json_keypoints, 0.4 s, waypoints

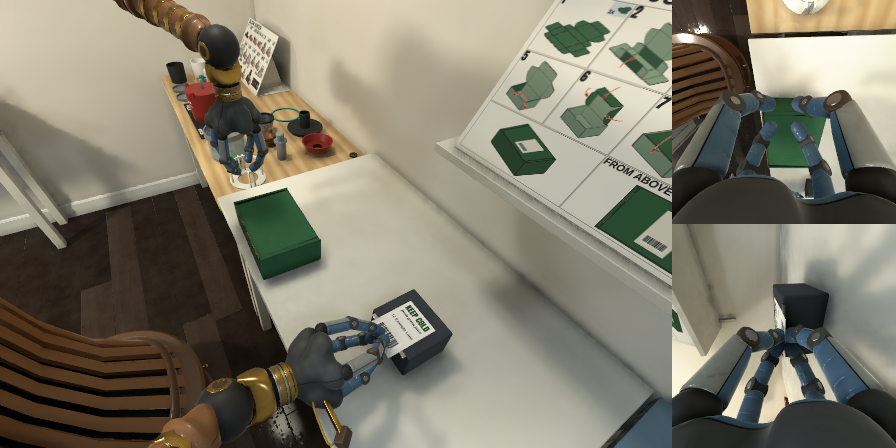R 689 -392 79, 98 3 -21, -17 70 -69, 3, tips 0 -11 179, 11 0 179, 0 12 179, -11 0 180. L 605 162 164, 0 0 -100, 70 71 0, 39, tips 0 30 179, 30 0 179, 0 -29 179, -29 0 179. Base. Camera 473 -594 651, 36 62 -70, 88 -47 3
{"right": {"points": [571.2, -396.0, 103.3, 690.5, -400.3, 86.6, 686.7, -384.1, 70.7], "thumb": [0.0, -10.8, 178.9], "index": [11.5, 0.2, 179.4], "middle": [0.3, 11.8, 178.7], "ring": [-10.9, 0.3, 179.9]}, "left": {"points": [605.0, 161.7, 284.0, 625.7, 182.5, 163.9, 584.1, 140.6, 164.0], "thumb": [0.0, 29.5, 179.1], "index": [29.8, -0.3, 178.9], "middle": [-0.1, -29.1, 178.7], "ring": [-29.2, 0.1, 178.8]}, "base": [0.0, 0.0, 0.000]}

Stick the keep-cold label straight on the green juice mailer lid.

{"right": {"points": [561.6, -396.6, 137.8, 680.7, -399.8, 120.0, 677.3, -385.7, 106.2], "thumb": [0.0, -3.9, 174.8], "index": [0.0, 0.2, 173.4], "middle": [-0.8, 2.8, 173.7], "ring": [1.1, 0.3, 172.9]}, "left": {"points": [604.9, 161.8, 284.1, 625.6, 182.6, 164.1, 583.9, 140.6, 164.2], "thumb": [0.0, 29.8, 179.2], "index": [30.2, -0.3, 179.1], "middle": [-0.1, -29.5, 178.9], "ring": [-29.6, 0.1, 179.0]}}
